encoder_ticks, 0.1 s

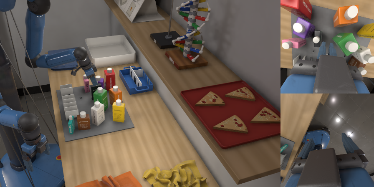R joints 13 4 110 0 -115 -13, 439 -299 152, 0 0 -100, 0 -100 0, 94. L joints 14 -22 135 -9 -98 29, 325 315 164, 21 22 -95, 72 -70 -1, 14. Torso joints 732. Base. Camera 1168 -848 1133, -33 73 -59, 90 44 4
2196,2097,3302,2047,745,1899,94,2208,1798,3587,1940,931,2377,14,732,0,0,2048

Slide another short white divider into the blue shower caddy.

2196,2096,3303,2048,745,1900,94,2113,1698,3618,1921,981,2478,14,732,0,0,2048
